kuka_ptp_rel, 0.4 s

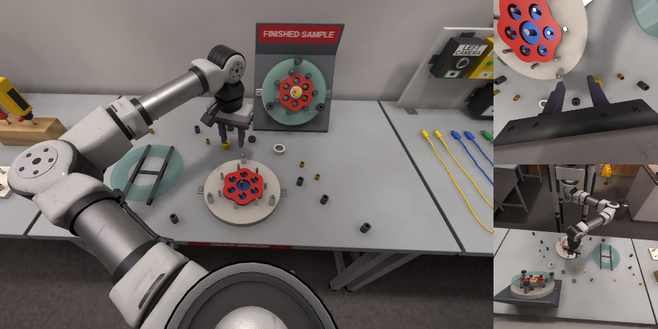R joints -62 94 82 107 83 97 150, 712 66 94, -1 -1 -100, 28 96 -1, 42. Torso joints 623. Base. Head 3 50. Camera 247 4 549, 64 3 -77, 5 -100 0

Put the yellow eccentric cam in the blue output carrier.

PTP_REL {A1 3.73, A2 -1.35, A3 3.17, A4 -11.14, A5 2.81, A6 -1.90, A7 -1.08}
